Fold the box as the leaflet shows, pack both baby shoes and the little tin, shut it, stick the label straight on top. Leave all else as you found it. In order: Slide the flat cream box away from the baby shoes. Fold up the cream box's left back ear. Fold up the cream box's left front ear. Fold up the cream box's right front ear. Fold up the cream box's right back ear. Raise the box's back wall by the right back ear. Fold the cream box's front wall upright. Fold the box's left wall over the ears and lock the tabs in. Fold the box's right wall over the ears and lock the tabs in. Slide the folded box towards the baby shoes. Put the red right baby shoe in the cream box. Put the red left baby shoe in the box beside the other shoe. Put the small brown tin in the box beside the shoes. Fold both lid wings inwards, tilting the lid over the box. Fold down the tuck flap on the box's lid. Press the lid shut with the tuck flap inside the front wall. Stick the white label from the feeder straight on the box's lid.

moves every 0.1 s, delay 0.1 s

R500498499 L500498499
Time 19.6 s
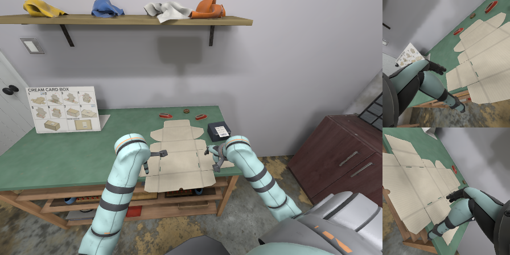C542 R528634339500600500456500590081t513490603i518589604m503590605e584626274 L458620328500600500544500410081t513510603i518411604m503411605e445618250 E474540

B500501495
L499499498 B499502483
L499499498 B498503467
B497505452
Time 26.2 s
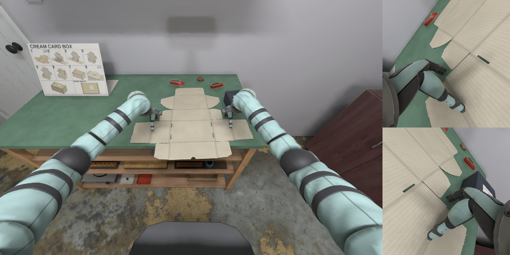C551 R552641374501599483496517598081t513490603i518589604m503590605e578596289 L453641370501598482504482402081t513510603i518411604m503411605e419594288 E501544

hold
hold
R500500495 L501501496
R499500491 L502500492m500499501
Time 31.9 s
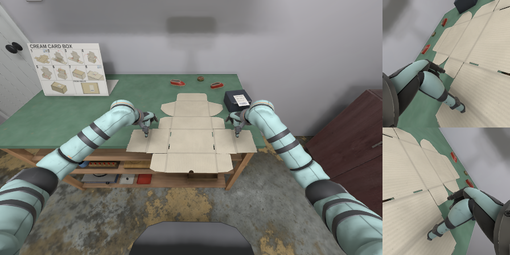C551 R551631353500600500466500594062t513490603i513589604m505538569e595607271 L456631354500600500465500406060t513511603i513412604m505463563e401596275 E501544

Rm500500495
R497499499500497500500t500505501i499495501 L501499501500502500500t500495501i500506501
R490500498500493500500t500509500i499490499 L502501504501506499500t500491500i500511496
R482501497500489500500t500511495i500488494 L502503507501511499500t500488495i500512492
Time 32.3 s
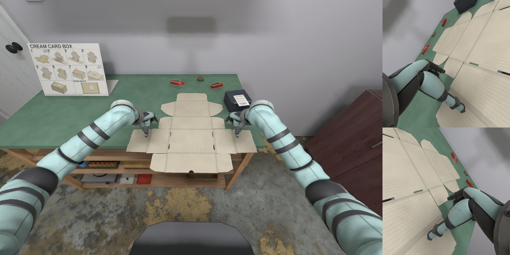C551 R550631353500600500465500594059t513490604i513588604m505537563e595607271 L456631354500600500464500407059t513510604i513414605m505463563e401596275 E501544

R475502497500485500500t500513489i500489490 L503504510501515499500t500487488i500509488
R472503496500482500500t500512487i500490487 L504505512502516498500t500488488i500508489
R472502496500482500500t500511491i500491492 L503505513503516498500t500490491i500503494
R473502496500482500500t500504499i501497499 L503505512502517498500t500496496i500504497
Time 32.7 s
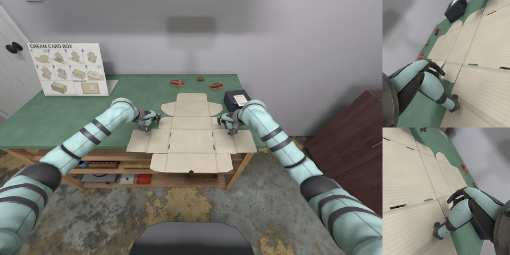C551 R540632352500600500445500584035t513507595i513571596m505537562e592606274 L458634359502600502446503416034t513493595i513429595m505463563e403595278 E501544

R472502496500482501500t500499500i500501499 L504504512502517498500t500498498i500503499
R472503496500482501500t500503499i500498499 L504504512503517498500t500497499i500499500
R473502496501482500500t500511496i501490496m501500499 L503505512503517498500t500494499i500503499m500500499
R473502496500482500500t500500498i500501499m501500500 L503505513502517498500t500499500
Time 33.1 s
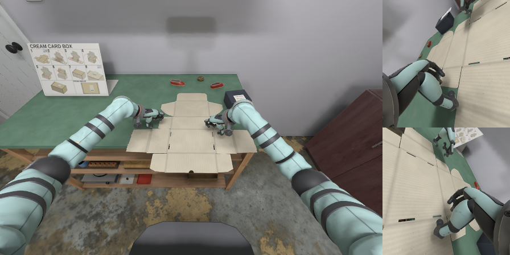C551 R528634351500600500424500565029t513511592i513567592m505537562e587605278 L459636365506600504426507433027t513488591i513433592m505463563e409594282 E501544

R473502496500482500500t500500499i500499500 L504505512502517499500t500497500i501506499m500500498
R473503496500482500500t500497500i499503501m500500501 L504504511502515499500t500495499i501507498m500500497
R472504496500482501500t500499500 L503502508502512499500t500502500i500499500m500500501
R477508496500485501500i500501500 L502501504502508499500
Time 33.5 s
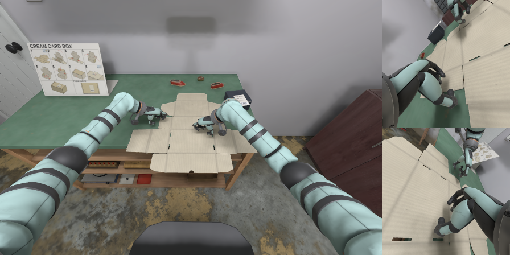C551 R515636350501600500409501542024t513514590i513565591m506537562e579603283 L461639371510599504412511453020t513484590i514438590m505463560e419592290 E501544

R486515497500491500500 L501499501501504500500
R494518498500496500500 L501500499i500498501
R499515498 L501504498
R501512498 L501508498
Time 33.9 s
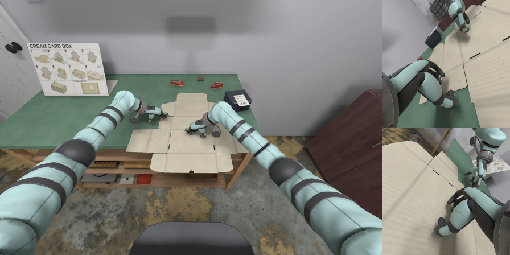C551 R508643349500600500404500527025t513513590i513565591m505537563e572603285 L461640372512599505409512461025t513487590i513435591m505463562e424590292 E501544

R500510499 L500509498
R501506499 L500509498
R501504499 L501509498
L500506499
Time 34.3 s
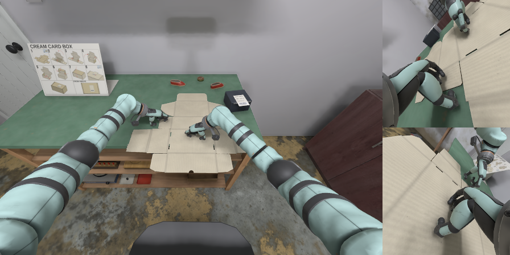C551 R508647349500600500404500527025t513513590i513565591m505537563e571604285 L461645373511599505409512461026t513487590i514434592m505463562e426591293 E501544

L500502500
Ri500500501
hold
Ri500500502
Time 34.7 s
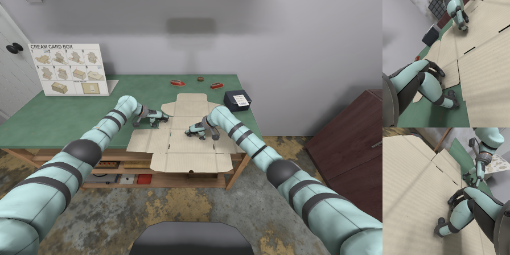C551 R508647350500600500404500527025t513513590i513565591m505537563e570604285 L461646373511599505409512460026t514487590i514434592m505463562e427590294 E501544

L501501499
R501504499i500501502 L503501499
L505501499
L507501499
L508501499
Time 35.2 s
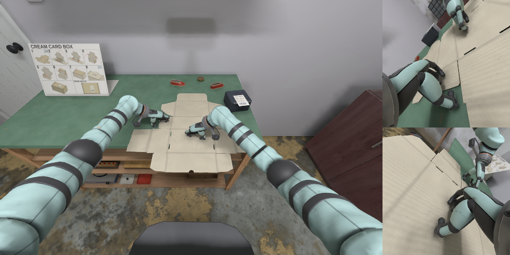C551 R508647350499600500404499527025t513513590i513565591m505537563e571604285 L462646373511599505409512460026t513487590i514434592m505463562e428590294 E501544

Rt501500501 L508501499
L506498499t501499501
L504493499501500498500
Ri499502502 L504487499502500496500t502498500
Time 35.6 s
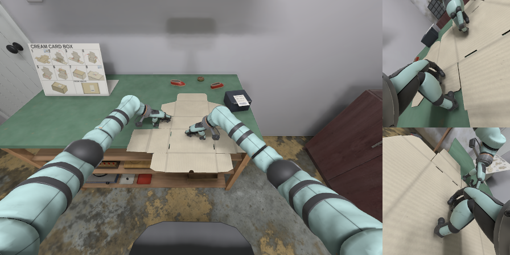C551 R508646350500600500404500527025t513513590i513565591m505537563e571604285 L465646373511599505409512461027t512488591i514434592m505463562e429591294 E501544

L505482499502500495500
L508479499502500494500t503497499
L512477499502499494500t503496498
Ri499503503 L516478498503500493500
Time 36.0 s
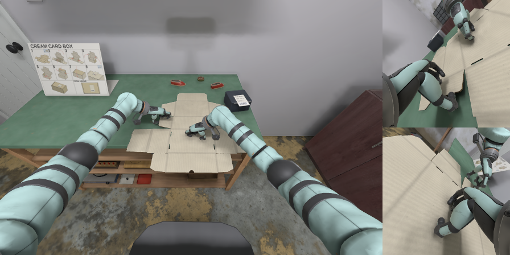C551 R508646349500600500404500527025t513513590i513564591m505537563e571604285 L466639373518598508410520461028t512490592i514434592m505463562e425592292 E501544

L519480498503500493500t504495498
Rt500500501 L522484499503500493500
Ri499504502 L524488499503500492500t505497499
L525492498503500493500
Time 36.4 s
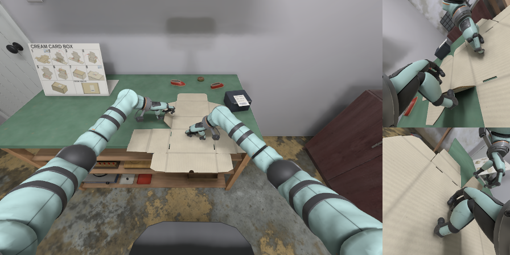C551 R508646350499600500404499527025t513513591i513564591m505537563e571604285 L474630373527595512412530462024t513485589i514434592m505463562e423593291 E501544

Ri499505502 L525496498502499494500
L524500499501499496500t501501501
L525503499501500498500t501502501
L524507499t500503501
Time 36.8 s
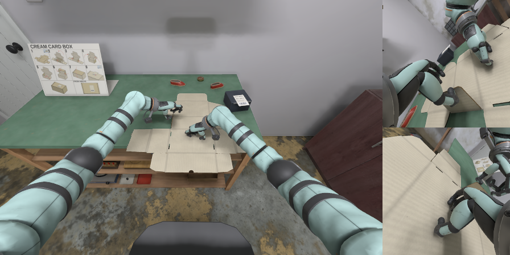C551 R508646350499600500404499527025t513514591i513565591m505537563e571604285 L484629373534593515415537463022t516483589i514434592m505463562e427595291 E501544

L522511499t499503501
Ri499505502 L519514499t498503501
L516516499
L513517499t498502501
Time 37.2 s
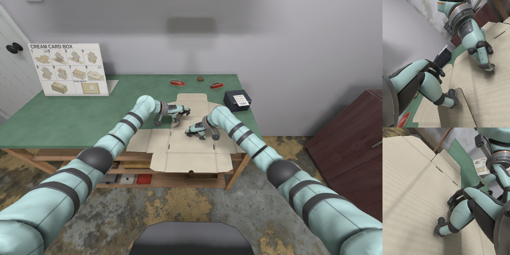C551 R508646349499600500404499527025t513514591i513565591m505537563e570604285 L493635373534593515415537463025t515486590i514434592m505463562e434597291 E501544

Rt500498500 L510517499
hold
L500494500t499500500
Rt501498501 L496483500
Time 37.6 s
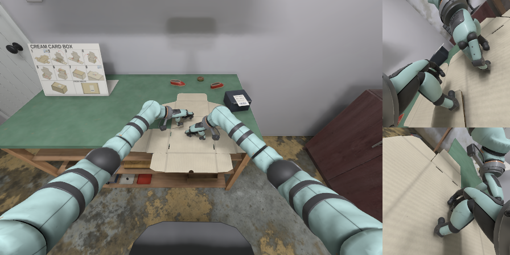C551 R508646349499600500404499526025t513514590i513565591m505537563e570604285 L497640372534593515415537463027t513488591i514434592m505463562e439597291 E501544

L491479500
Ri499506503 L487478499
L482477500500500501500t500499500
L478479498499500501500e478492501
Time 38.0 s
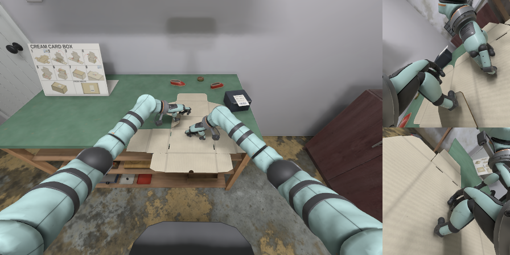C551 R508646349499600500404499526025t513514590i513565591m505537563e570604285 L492631372534593515415537463026t513488591i514434592m505463562e434597291 E501544

L473481495499500501500
L466485489500500500500
L460490479501500497500
L457494471502501494500
